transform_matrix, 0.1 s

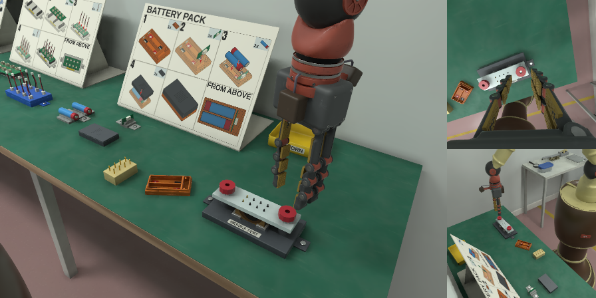R 136 -562 119, -1 1 -100, -92 -39 0, 44. Base. Camera -232 -329 452, 80 -25 -55, -27 -96 4
matrix: 0.387 -0.922 -0.006 0.136 -0.922 -0.387 0.005 -0.562 -0.007 0.004 -1.000 0.119; gripper: 0.044
base: 0.000 0.000 0.000

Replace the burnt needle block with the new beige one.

matrix: 0.387 -0.922 0.001 0.136 -0.922 -0.387 0.003 -0.562 -0.003 -0.002 -1.000 0.114
